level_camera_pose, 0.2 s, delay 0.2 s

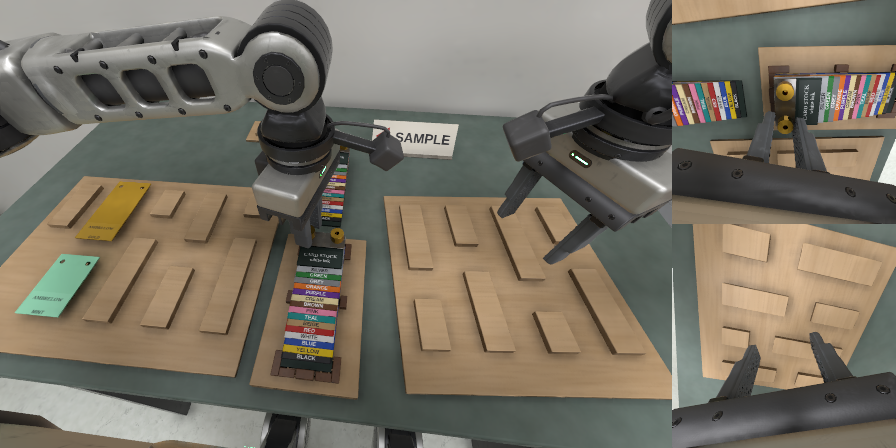R 222 260 199, 0 100 0, -40 0 92, 60. L -36 302 231, 0 100 0, -34 0 -94, 23. Base. Head 6 52. Camera 372, 0 78 62, 100 0 0
R555565300500600500460500592060 L491576308500600500466500406023 B500500500 E500500

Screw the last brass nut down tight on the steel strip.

L491576308500600500551500414023
